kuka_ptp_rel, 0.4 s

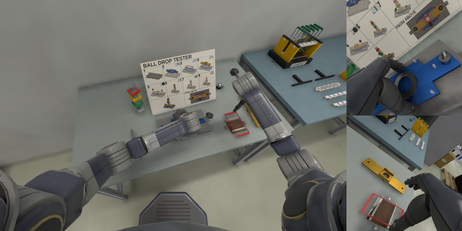R joints 46 46 -66 85 3 -102 89, 534 -356 169, 6 0 -100, 28 -96 2, 96, tips 15 -12 123, 21 106 124, 4 106 125, -13 107 122, -28 104 102. L joints -12 37 -56 58 -7 -73 83, 524 -58 32, 2 -2 -100, -96 -28 -1, 90, tips 15 4 124, 24 -102 125, 6 -101 126, -10 -43 56, -22 -42 51. Torso joints 686. Base. Head 0 56. Camera 106 -2 735, 56 0 -83, 0 -100 0

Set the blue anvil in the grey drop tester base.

R: PTP_REL {A1 -0.03, A2 0.02, A3 0.01, A4 -0.06, A5 0.02, A6 0.03, A7 0.00}
R: GRIP(93.9)
R: SET_thumb({thumb_x 0.0, thumb_y 5.0, thumb_z 1.5})
R: SET_index({index_x 0.0, index_y -2.5, index_z 0.5})
R: SET_middle({middle_x 0.0, middle_y -1.5, middle_z 0.0})
R: SET_ring({ring_x 0.0, ring_y -3.0, ring_z 0.0})
R: SET_little({little_x 0.0, little_y -2.0, little_z 1.0})
L: PTP_REL {A1 -0.14, A2 -0.05, A3 -0.01, A4 -0.51, A5 -0.07, A6 0.44, A7 0.21}
L: GRIP(88.9)
L: SET_thumb({thumb_x -1.5, thumb_y 33.4, thumb_z 0.0})
L: SET_index({index_x 1.1, index_y -19.0, index_z -2.9})
L: SET_middle({middle_x -0.1, middle_y -16.1, middle_z 0.0})
